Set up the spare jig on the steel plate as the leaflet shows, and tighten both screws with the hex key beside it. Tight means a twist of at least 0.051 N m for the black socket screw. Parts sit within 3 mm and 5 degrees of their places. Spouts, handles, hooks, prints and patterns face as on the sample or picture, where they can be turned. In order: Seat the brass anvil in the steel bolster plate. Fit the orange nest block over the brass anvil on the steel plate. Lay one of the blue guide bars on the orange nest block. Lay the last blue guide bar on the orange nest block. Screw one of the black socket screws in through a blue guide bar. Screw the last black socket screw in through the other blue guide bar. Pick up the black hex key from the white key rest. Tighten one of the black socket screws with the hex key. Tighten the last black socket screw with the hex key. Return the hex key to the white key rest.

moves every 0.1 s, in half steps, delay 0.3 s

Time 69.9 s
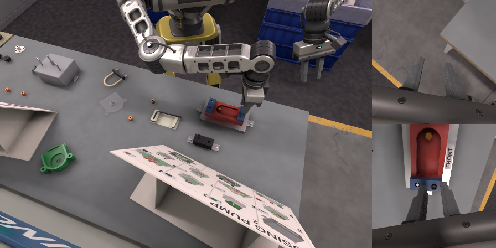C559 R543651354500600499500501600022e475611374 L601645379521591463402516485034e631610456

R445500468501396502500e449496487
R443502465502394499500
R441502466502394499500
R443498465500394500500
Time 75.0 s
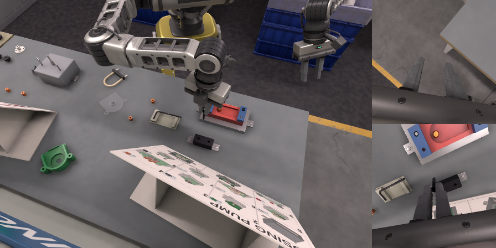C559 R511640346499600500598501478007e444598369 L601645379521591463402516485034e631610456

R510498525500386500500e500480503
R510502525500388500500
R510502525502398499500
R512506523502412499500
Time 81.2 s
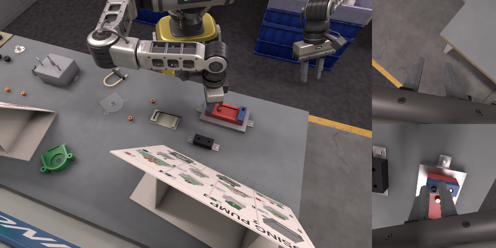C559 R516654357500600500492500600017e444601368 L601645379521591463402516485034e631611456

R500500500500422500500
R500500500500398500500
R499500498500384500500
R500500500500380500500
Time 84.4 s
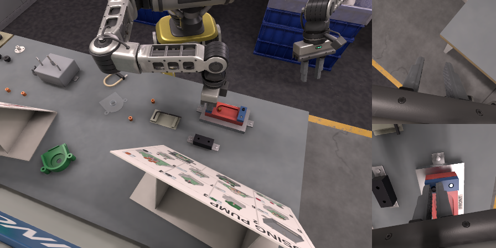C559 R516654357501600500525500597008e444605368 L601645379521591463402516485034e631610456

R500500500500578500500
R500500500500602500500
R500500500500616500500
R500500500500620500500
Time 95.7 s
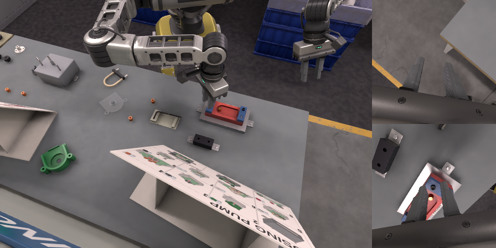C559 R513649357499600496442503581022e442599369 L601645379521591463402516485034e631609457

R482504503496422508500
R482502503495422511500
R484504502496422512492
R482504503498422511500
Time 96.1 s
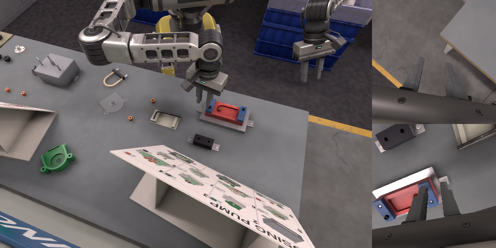C559 R509649358497599490404500528022e439598369 L601645379520591463402516485034e631610456

R481504501498422511500
R482506503498422514500
R482506503499424516500
R484504502499424516500
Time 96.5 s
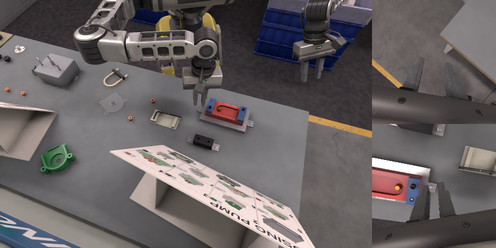C559 R505650358495599486403492478014e436598369 L601645379521591463402516485034e631610456

R482504503499424516500
R482506503500422517500
R482504503498422518500
R482504503500424520500
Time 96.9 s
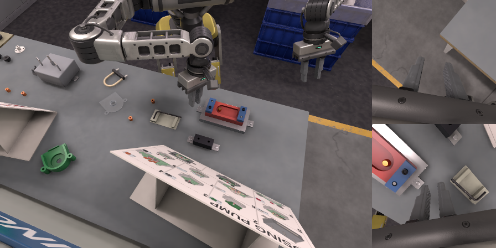C559 R502651359493598481432481429014e433598370 L601645379521591463402516485034e631610456

R481504501500424520500
R482504503501424522500e483488504
R483504504501424522500
R484502502502426523500
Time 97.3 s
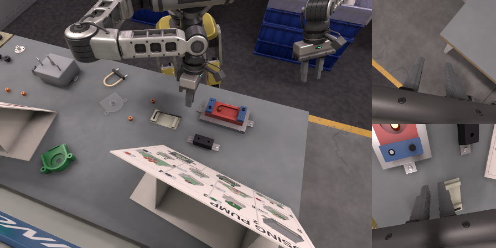C559 R498652359491597476485475404014e430597371 L601645379520591463402516485034e631610456

R482504503502426523500
R483502504503426525500
R483502504501426526500
R482504503501426526500
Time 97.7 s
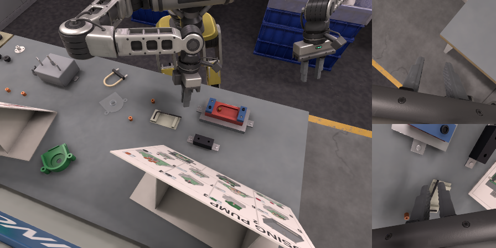C559 R494652360490595471543478412014e427595372 L601645379521591463402516485034e631610456

R482504503503426528500
R483502504504426529500
R483500504504426529500
R482500506504428529500e489482508
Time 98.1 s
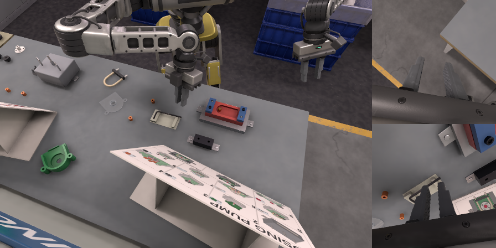C559 R490653360489593466586492449014e425594373 L601645379521591463402516485034e631610456

R482502506502428530500
R483502504503428532500
R483502504504430534500
R482502506504430534500
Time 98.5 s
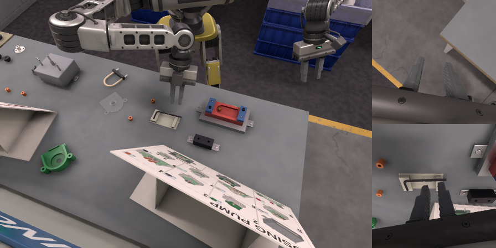C559 R486653362488591461599514501014e422591374 L601645379521591463402516485034e631610456

R482502503504430534500
R482504503506430535500
R482506503504430537500
R482512498504432537500e495488506
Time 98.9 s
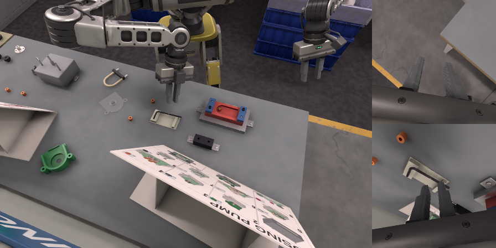C559 R483654362487589457578536551014e420589375 L601645379521591463402516485034e631610456

R481520494504440534500e493492505
R486524490503462522500
R492524489501484509500
R497516492
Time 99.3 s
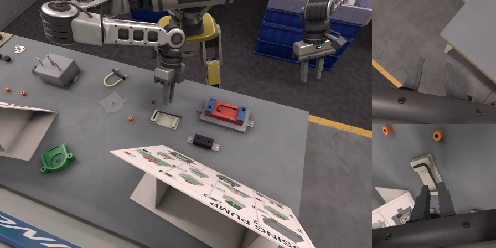C559 R478657362485587453533549580014e419587377 L601645379521591463402516485034e631610456

hold
R500500500
hold
R499502498
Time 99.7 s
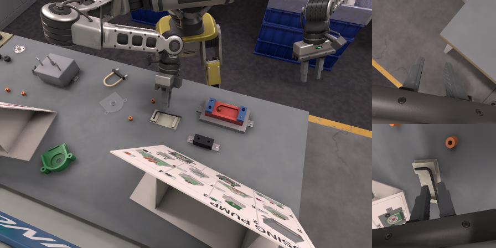C559 R477660361485587452525550583014e418588376 L601645379521591463402516485034e631610456

R498510494
R496518488
R495524486
R496522488
R497514492
hold
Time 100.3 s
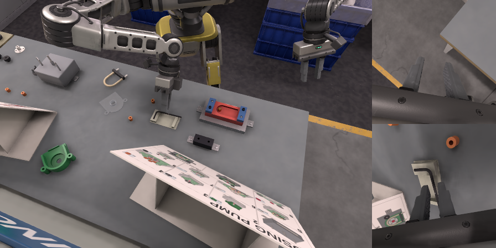C559 R477663359485587452526550583014e418590376 L601645379521591463402516485034e631610456

hold
R500500500500500500486
hold
hold
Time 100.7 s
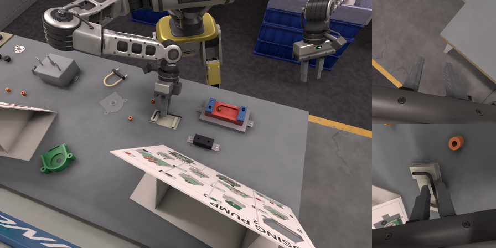C559 R476665357485587452526550583014e418592376 L601645379521591463402516485034e631610456

hold
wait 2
R500486500
R504470499
R527452493500500497500
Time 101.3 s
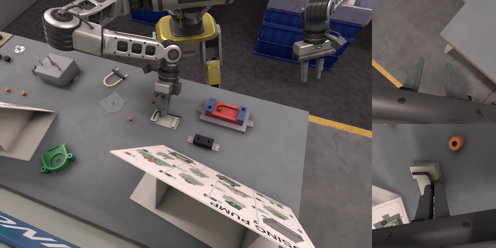C559 R476665357485587452526550583004e418592376 L601645379521591463402516485034e631610456

R556442485504502492500
R588446482512506482500
R613456479521512471500
R626466477531516458500
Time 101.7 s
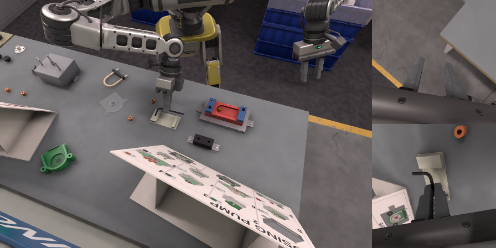C559 R485654355489588455529547584004e420587376 L601645379521591463402516485034e631610456

R631470478539520448500
R633472484547524442500
R633470486556528441500
R622468489561528442500
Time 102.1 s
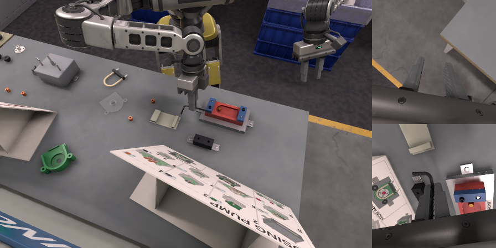C559 R512647351514597479550512586004e431589372 L601645379521591463402516485034e631610456

R609468494565528444500
R591468497571528447500
R574472494573524451500e530566498
R553494494567518457500e524572503
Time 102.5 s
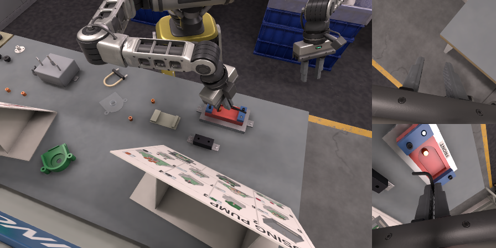C559 R535640350548587511559458569004e441601368 L601645379521591463402516485034e631610456

R534520496557514467500
R516532498533508481500
R504530499511502492500
R500518500502500499500
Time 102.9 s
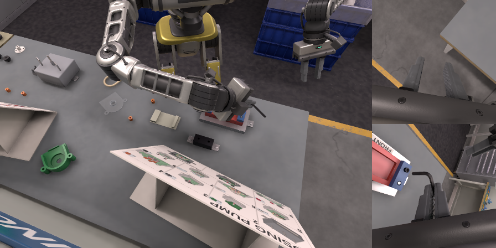C559 R547639349574554539546416528004e448617369 L601645379521591463402516485034e631610456

hold
hold
hold
R501508502499496498500
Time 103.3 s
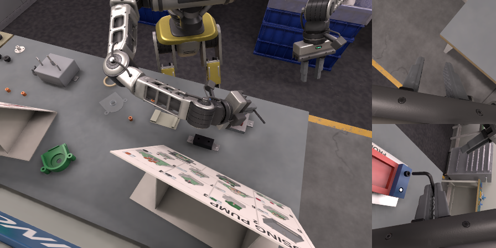C559 R548643349577550541544413523004e448621369 L601645379521591463402516485034e631610457

R501516502499492498500
R501518502
R500514500
R498510497500510500500
R495506496500520500500
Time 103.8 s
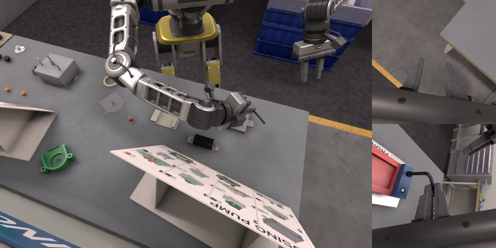C559 R548645349576549543542413525004e450622370 L601645379521591463402516485034e631610457

R492502496500530500500
R492502496500534500500
R489502495500536503500
R489502495500536503500
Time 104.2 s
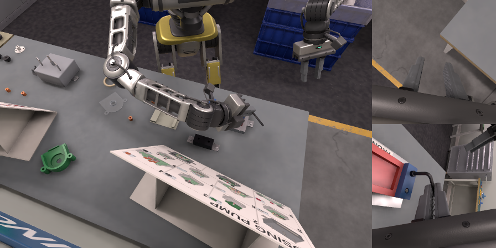C559 R548647348580549535544413521004e443624370 L601645379521591463402516485034e631610457

R490502497501536502500
R490502497501538502500
R490502497500538503500e466442500
R489502498500536500500e479428498
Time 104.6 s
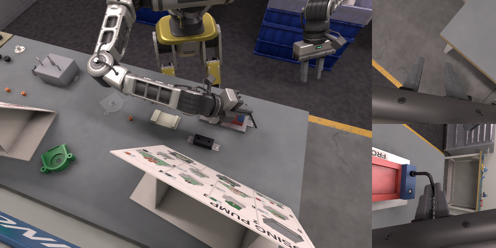C559 R546647347586549512548413508004e432621371 L601645379521591463402516485034e631610457

R490504500501532502500e487446499 Le500500500
R490504503504528502500e491490501 Le500496500
R491504504504530502500e493540505
R491504504503534500500e493564507
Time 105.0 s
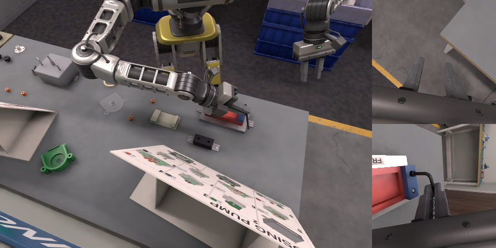C559 R544647347587548488548412495004e427609371 L601645379521591463402516485034e631610456

R490504503503534500500
R491504504503530500500
R492502503503522500500
R496502501503512500500
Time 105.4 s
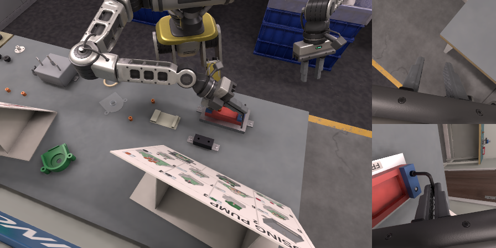C559 R542647347581548466545412483004e426619372 L601645379520591463402516485034e631609457

R497502502
hold
hold
R500502500504494502500
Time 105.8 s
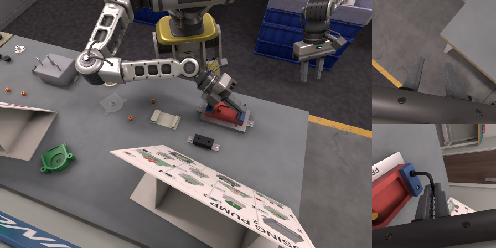C559 R541647347577548458543412479004e427622372 L601645379520591463402516485034e631609457

R500500500504488502500
R498482501502488503500
R495466503503488505500
R487462506506476508500
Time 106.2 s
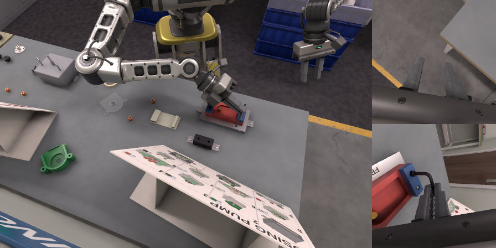C559 R541647347578549462544413480004e426621372 L601645379521591463402516485034e631609457

R476482507506464513500e478456503
R473492504506460513500e482492506 Le498508501
R471492508507456510500e487528506
R464492511505448504500e491556509
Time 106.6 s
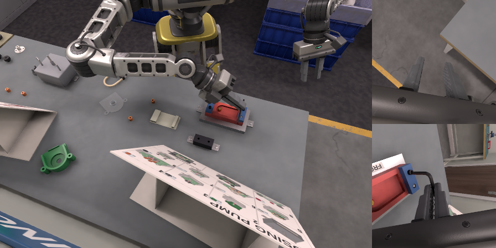C559 R539641348580555477553417485004e423611372 L601645379521591463402516485034e631609457

R454492511503440498500e498570511
R445494509501440492500e503560510
R441498507500442483500e503546510
R445508502498450480500e503534508
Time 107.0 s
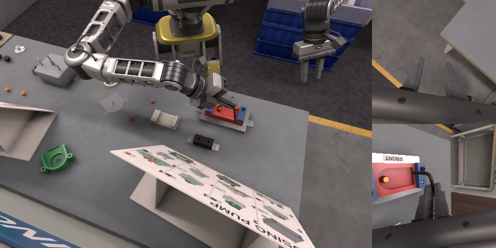C559 R530640350581558510558419503004e421620374 L601645379521591463402516485034e631611456

R468520500498472487500
R491524501
hold
R500506500
